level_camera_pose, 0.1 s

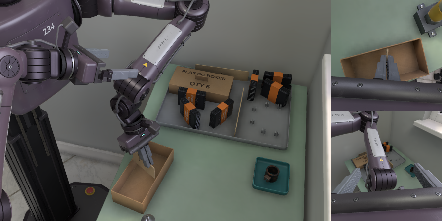R -114 574 714, 73 42 54, 64 -13 -76, 110. L -54 936 699, 27 93 -26, -70 0 -71, 2. Base. Camera 1052, 0 72 70, 100 0 0
R472643429573542554564487424110 L487734425527593474430500429002 B500500500

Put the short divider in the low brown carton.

R472643428573542554564487424110 L487737425528593475432500426005
